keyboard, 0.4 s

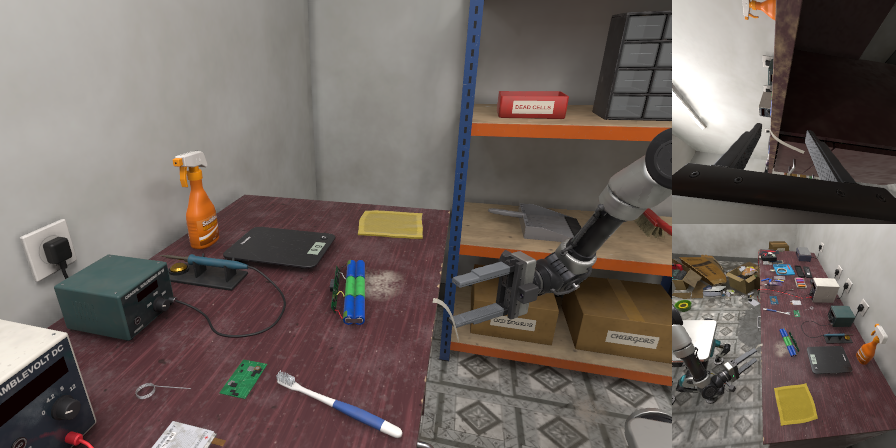R 227 469 704, -92 0 -39, 0 100 0, 80. Camera 440, -1 39 92, 100 3 0

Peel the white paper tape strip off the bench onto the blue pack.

> a23 r2 s26 e1 j1
